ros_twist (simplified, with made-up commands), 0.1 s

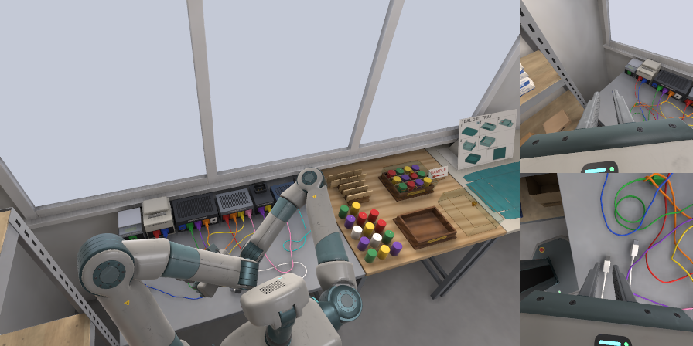R 406 -49 42, 9 19 -98, 88 -47 0, 30. L 366 155 403, 64 51 -57, 62 -79 0, 30. Base. Camera -183 212 1348, 61 -35 -71, -47 -88 3

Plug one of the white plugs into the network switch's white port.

right_twist: {linear: {x: 0.003, y: -0.008, z: -0.060}, angular: {x: 0.00, y: 0.00, z: 0.00}}
right_gripper: {position: 0.030}
left_twist: {linear: {x: 0.000, y: 0.000, z: 0.000}, angular: {x: 0.00, y: 0.00, z: 0.00}}
left_gripper: {position: 0.030}
cmd_vel: {linear: {x: 0.000, y: 0.000}, angular: {z: 0.00}}
